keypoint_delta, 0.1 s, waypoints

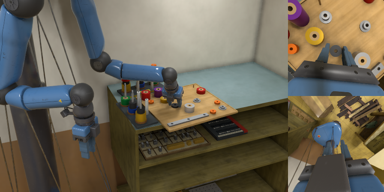R -203 684 915, 0 100 0, -35 0 -94, 30. L 150 782 1445, 19 88 44, 92 0 -39, 41. Base. Camera 808, -1 46 89, 100 1 0

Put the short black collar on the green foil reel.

R501500500 L501500500488500505510500496 B500500500
